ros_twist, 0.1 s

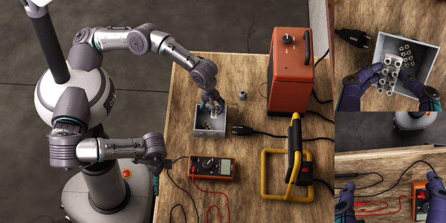R 305 -275 122, 0 0 -100, 0 100 0, 83, tips 0 -50 96, 8 49 97, -8 49 97. L 448 -15 87, 18 -13 -97, -97 -17 -16, 18, tips 0 14 95, 8 -14 97, -8 -17 97. Camera 483 -949 1492, -11 55 -83, 99 11 -6

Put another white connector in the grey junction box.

right_twist: {linear: {x: 0.000, y: 0.000, z: 0.000}, angular: {x: 0.00, y: 0.00, z: 0.00}}
right_gripper: {position: 0.083}
right_thumb: {thumb_x: 0.000, thumb_y: 0.000, thumb_z: 0.000}
right_index: {index_x: 0.000, index_y: 0.000, index_z: 0.000}
right_middle: {middle_x: 0.000, middle_y: 0.000, middle_z: 0.000}
left_twist: {linear: {x: -0.001, y: 0.057, z: -0.067}, angular: {x: 0.15, y: -0.12, z: 0.08}}
left_gripper: {position: 0.003}
left_thumb: {thumb_x: 0.000, thumb_y: 0.000, thumb_z: 0.000}
left_index: {index_x: 0.000, index_y: 0.000, index_z: 0.000}
left_middle: {middle_x: 0.000, middle_y: 0.000, middle_z: 0.000}
